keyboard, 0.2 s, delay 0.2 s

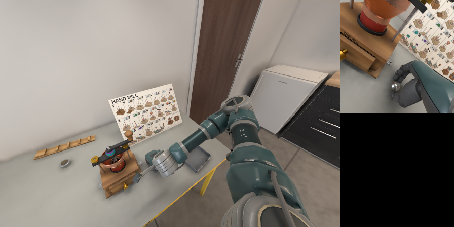R -89 574 291, -1 100 1, -55 -1 83, 28, tips 15 28 124, 24 71 125, 6 70 125, -10 42 58, -22 40 52. Base. Camera 589, 0 61 79, 100 0 0

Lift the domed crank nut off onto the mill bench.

> z16 thumb 0 -1 -1 index 0 -5 0 ring 0 0 2 little -1 0 2
